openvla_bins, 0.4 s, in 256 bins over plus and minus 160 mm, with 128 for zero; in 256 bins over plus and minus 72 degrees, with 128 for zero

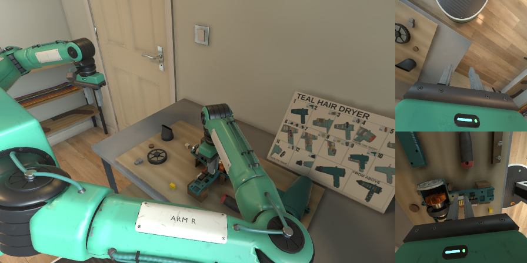R 53 125 771, -1 81 58, -62 45 -64, 13. L -420 -122 919, -2 82 57, -94 -20 26, 40. Base. Camera 651, 2 -81 -58

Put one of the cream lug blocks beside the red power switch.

127 128 129 128 128 128 20 128 128 128 128 128 128 92 128 128 128
